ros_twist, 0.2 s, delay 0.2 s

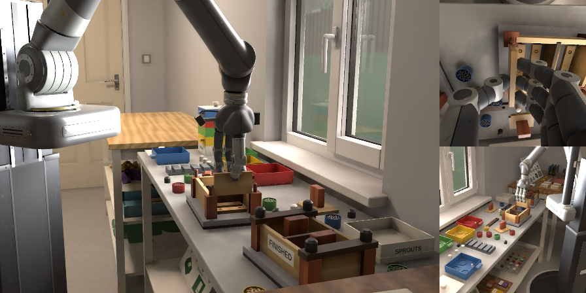R 478 205 907, -6 7 -100, -65 75 10, 5, tips 0 -15 176, 30 13 178, 0 13 178, -30 13 178. Base. Camera 957 -799 1176, -45 87 -18, 89 46 0

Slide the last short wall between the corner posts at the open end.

twist: {linear: {x: 0.001, y: 0.001, z: -0.037}, angular: {x: 0.00, y: 0.00, z: 0.00}}
gripper: {position: 0.000}
thumb: {thumb_x: 0.000, thumb_y: 0.000, thumb_z: 0.000}
index: {index_x: 0.000, index_y: 0.000, index_z: 0.000}
middle: {middle_x: 0.000, middle_y: 0.000, middle_z: 0.000}
ring: {ring_x: 0.000, ring_y: 0.000, ring_z: 0.000}
cmd_vel: {linear: {x: 0.000, y: 0.000}, angular: {z: 0.00}}
